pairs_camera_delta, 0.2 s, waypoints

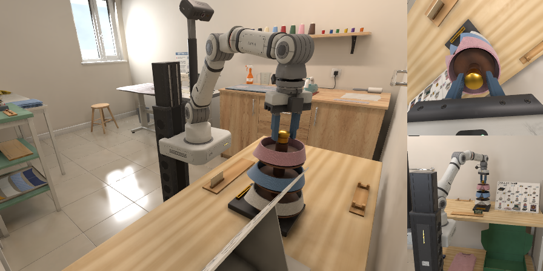R 225 -2 622, 2 93 37, 98 -9 18, 44. Base. Camera 500, -3 -93 -36

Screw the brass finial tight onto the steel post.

position x=+0 y=+0 z=+0 rotation rx=+0.0 ry=+0.1 rz=+0.0 grip=-40 | base forward=+0 left=+0 turn_left=+0.0
